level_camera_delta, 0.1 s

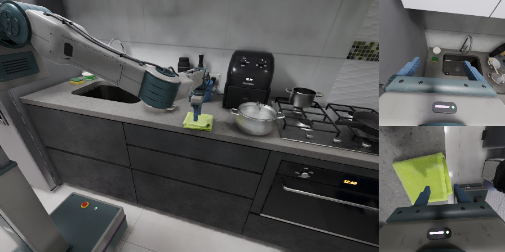R 56 437 815, 0 100 0, -28 0 -96, 60. L -958 -155 1101, 22 58 79, 96 0 -27, 110. Camera 1411, 2 52 85, 100 -3 0

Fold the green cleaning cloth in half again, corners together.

R501504498503498494500 L500500500
